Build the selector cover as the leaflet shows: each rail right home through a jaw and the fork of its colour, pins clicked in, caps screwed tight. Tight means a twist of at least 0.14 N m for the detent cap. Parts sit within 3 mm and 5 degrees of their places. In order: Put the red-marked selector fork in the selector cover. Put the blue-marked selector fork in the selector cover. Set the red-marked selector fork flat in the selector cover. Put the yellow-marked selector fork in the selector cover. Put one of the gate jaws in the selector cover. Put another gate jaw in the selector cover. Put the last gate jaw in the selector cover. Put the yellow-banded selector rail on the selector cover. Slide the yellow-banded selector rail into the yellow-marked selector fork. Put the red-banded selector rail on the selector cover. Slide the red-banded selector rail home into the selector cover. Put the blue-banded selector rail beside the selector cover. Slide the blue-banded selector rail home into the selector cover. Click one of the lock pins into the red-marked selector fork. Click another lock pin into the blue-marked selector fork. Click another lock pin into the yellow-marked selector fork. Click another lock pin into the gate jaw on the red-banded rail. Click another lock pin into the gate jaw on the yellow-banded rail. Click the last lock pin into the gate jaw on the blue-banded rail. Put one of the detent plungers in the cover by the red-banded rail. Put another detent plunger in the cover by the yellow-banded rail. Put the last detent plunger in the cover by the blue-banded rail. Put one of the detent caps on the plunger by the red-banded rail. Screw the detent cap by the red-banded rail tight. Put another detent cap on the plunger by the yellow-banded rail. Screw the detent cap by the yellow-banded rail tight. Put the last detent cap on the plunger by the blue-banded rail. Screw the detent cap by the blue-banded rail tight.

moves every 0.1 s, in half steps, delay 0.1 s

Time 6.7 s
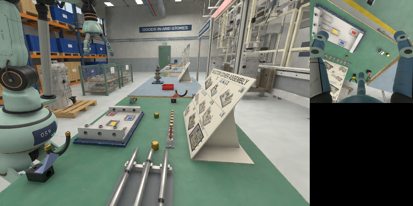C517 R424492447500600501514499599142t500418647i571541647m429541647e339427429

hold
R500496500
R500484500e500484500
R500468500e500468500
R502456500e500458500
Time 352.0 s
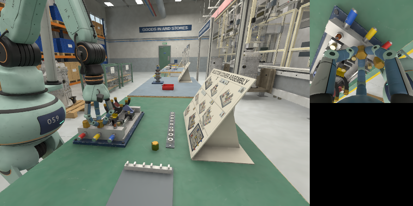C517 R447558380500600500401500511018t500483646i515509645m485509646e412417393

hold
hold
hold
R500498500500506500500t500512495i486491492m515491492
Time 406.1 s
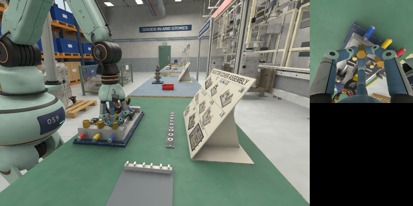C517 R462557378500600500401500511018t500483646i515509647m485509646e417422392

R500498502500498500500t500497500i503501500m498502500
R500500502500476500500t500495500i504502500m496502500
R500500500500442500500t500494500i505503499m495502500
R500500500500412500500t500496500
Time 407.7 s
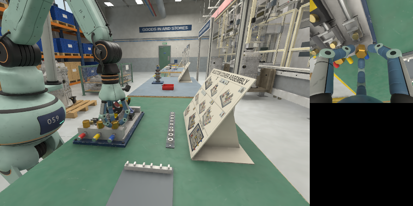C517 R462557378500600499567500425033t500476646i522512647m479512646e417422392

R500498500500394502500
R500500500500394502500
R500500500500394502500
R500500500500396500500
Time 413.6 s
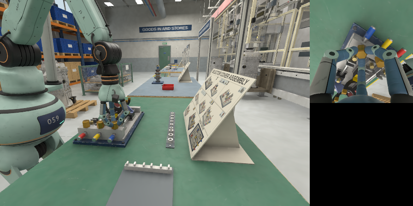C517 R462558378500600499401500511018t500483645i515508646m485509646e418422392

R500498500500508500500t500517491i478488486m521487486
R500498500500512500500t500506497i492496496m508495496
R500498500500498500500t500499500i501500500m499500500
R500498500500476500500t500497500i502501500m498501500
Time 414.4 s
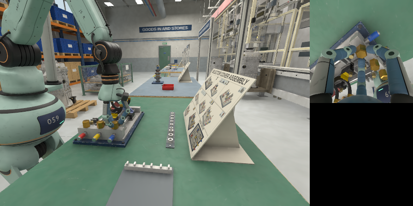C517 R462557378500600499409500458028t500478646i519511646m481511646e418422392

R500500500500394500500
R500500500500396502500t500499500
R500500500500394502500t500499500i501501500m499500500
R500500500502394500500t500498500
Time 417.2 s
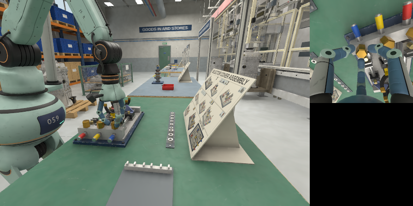C517 R462557378500600500447500585033t500476647i521512646m479512646e417422392

R500500500500508500500t500505500i496498500m504498500
R500500500500518500500
R500500500500526500500t500505500i496498500
R500500500500538500500t500505500i496498500m504498500
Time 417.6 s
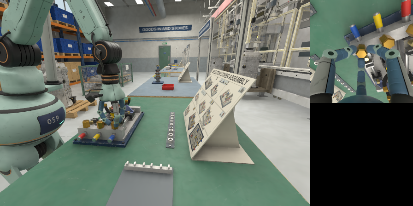C517 R462557378500600500457500590025t500481647i518510646m482510646e417422392

R500500500500562500500t500505500i496498500m504498500
R500500500500588500500t500500499i501500500m504498500
R498500502500598498500t500506497i493497497m505497497
R498500502500600498500t500515492i481490489m516490490
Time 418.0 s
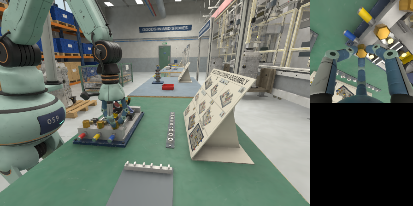C517 R462557378500600500514500599022t500482647i517509647m484509647e417422392

R500500500500600500500t500524487i472485482m525485482
R500500500500600500500t500526486i472484480m528484480
R500498500500600500500t500524486
R502498500500600500500
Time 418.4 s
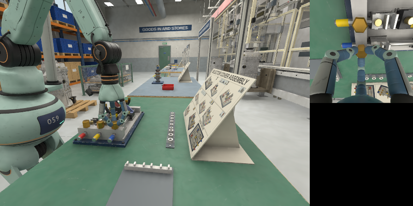C517 R462557378500600500578500562018t500484646i515509646m485509646e417422392

R502498502500598500500
R502498502500602498500
R502498500500600498500
R502498500500600500500
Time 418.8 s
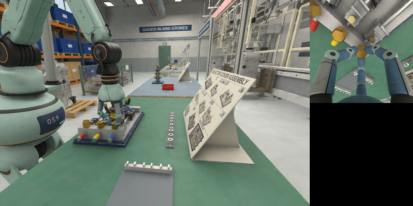C517 R462557378500600500600500492018t500484646i515509646m485508646e417422392

R502498500500598500500
R502498500500596498500
R502498500500580498500
R502498500500558500500
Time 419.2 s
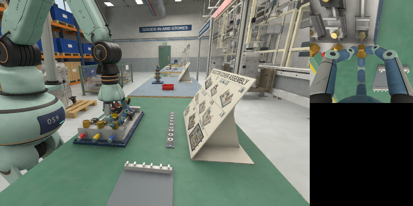C517 R462557378500600500573500431018t500484646i515509646m485508646e418422392

R502498500500548500500
R502498500498546500500
R502498500498546500500
R500498500500546498500
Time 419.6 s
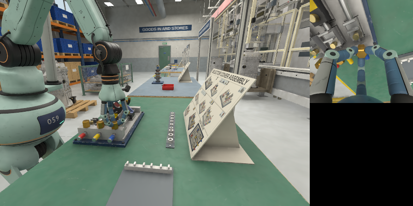C517 R462557378500600499544500410018t500484646i515509646m485509646e418422392

R500498500500548498500
R502498500500546500500
R502498500500546500500
R500498498500546500500
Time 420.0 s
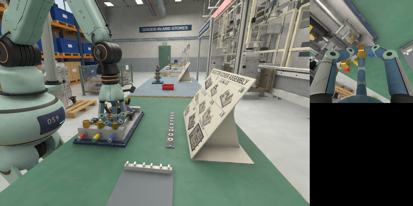C517 R462557378500600500510500401018t500484646i515508646m485509646e418422392

R500498498500546500500
R502498500500544500500m526482480
R502498500500534498500
R500500500500494500500
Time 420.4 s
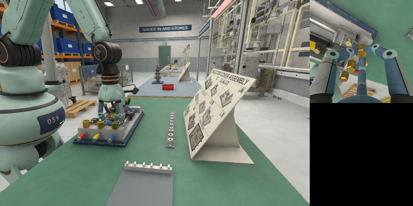C517 R462557378500600500480500402018t500484646i517507646m487510645e418422392

Ri470487480m524480480
hold
hold
hold
R500500500500510500500
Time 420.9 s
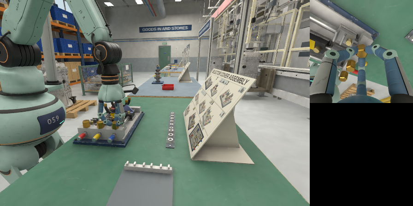C517 R462557378500600500488500401018t500484646i516508646m486509645e418422392

R500500500500522500500
R500500500500528500500
R500500500500526500500
R500500500500516500500i470488480m523479480
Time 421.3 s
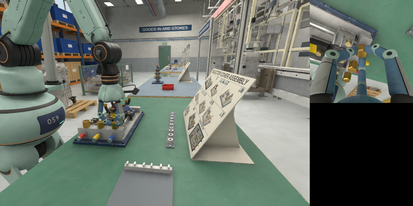C517 R462557378500600500473500404018t500484646i517507646m487510645e418422392

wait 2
Rt500518490i476490486m518483486
Rt500506497i491497496m506494496
Rt500499500i501500500m499500500
Rt500497500i502501500m497501500
Rt500496500i503502500m496502500
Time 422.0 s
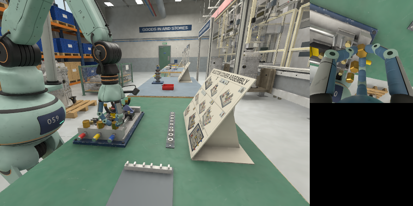C517 R462557378500600500469500405022t500482646i519507646m486511646e418422392

Rt500493500i504505500m494502500
Ri503504500m494501501
Rt500497500i501503500m496500501
R500496500
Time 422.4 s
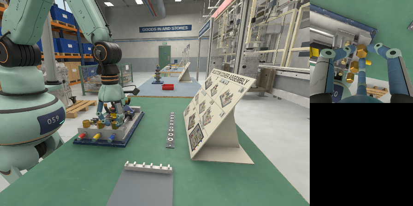C517 R462557378500600500469500405034t500475647i522511646m480513646e418422392

R500482498
R500464494
R497444480
R495432466
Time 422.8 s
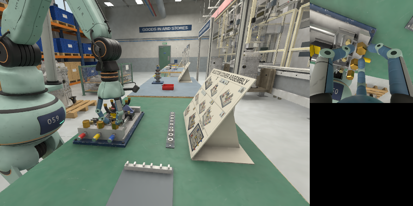C517 R462552377500600500469500405034t500475646i522512646m479513647e413418393

R493428458
R493432456
R495442460
R495454466
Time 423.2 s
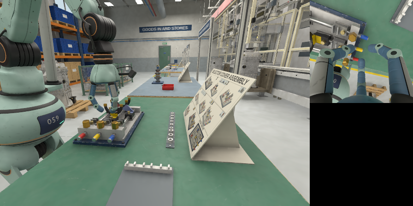C517 R461537368500600500469501405034t500475646i522512646m479513647e404412392

R497466474
R499476482
R498488492
hold
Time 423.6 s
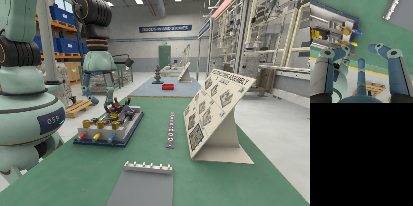C517 R460530363500600500469500405034t500475646i522512646m479513647e401411392

hold
hold
hold
hold
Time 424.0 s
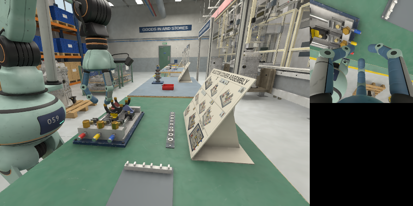C517 R460530363500600500469500405034t500475646i522512646m479513647e401411392

hold
hold
hold
hold
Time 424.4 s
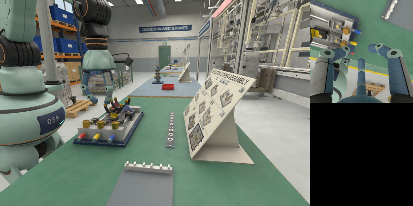C517 R460530363500600500469500405034t500475646i522512646m479513647e401411392

done
